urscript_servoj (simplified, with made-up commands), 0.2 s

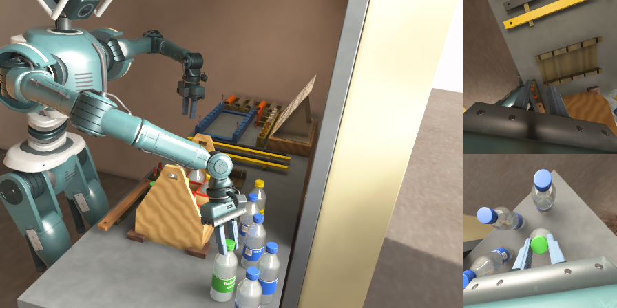R joints 92 27 -119 55 -91 58 -117, 660 -297 916, 29 -17 -94, -51 -86 0, 29. L joints 118 88 -119 128 -90 88 -80, 323 359 1005, 0 0 -100, 86 -51 0, 32. Torso joints 442. Base. Camera 801 -1150 1539, -17 90 -40, 96 24 12
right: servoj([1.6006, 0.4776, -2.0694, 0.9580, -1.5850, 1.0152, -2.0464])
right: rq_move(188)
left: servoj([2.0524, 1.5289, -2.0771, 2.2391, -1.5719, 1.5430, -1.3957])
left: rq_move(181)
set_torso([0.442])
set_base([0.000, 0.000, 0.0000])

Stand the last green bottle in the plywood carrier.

right: servoj([1.6592, 0.4827, -2.0688, 1.0410, -1.5971, 1.0598, -1.9828])
right: rq_move(204)
left: servoj([2.0525, 1.5318, -2.0772, 2.2399, -1.5730, 1.5430, -1.3973])
